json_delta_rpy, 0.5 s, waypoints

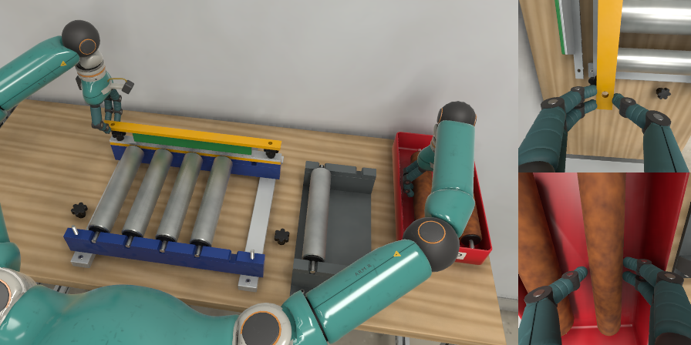R 579 -552 39, 2 0 -100, 1 100 0, 50, tips 0 -33 145, 12 34 147, -12 33 147. L 570 216 153, 4 0 -100, -100 0 -4, 18, tips 0 18 145, 12 -17 147, -12 -17 146. Base. Camera -211 -262 920, 66 10 -74, 15 -99 1

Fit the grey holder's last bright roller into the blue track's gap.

{"right": {"position": {"x": -1.0, "y": -0.3, "z": 30.4}, "thumb": {"thumb_x": 0.0, "thumb_y": -0.2, "thumb_z": -0.1}, "index": {"index_x": 0.0, "index_y": -0.6, "index_z": 0.0}, "middle": {"middle_x": 0.0, "middle_y": -0.6, "middle_z": -0.1}}, "left": {"position": {"x": -0.1, "y": 0.0, "z": 0.5}, "grip": 0.03, "thumb": {"thumb_x": 0.0, "thumb_y": -20.0, "thumb_z": -9.1}, "index": {"index_x": 0.0, "index_y": 15.9, "index_z": -6.0}, "middle": {"middle_x": 0.0, "middle_y": 14.4, "middle_z": -5.9}}, "base": {"forward": -0.2, "left": -0.1, "turn_left": 0.0}}
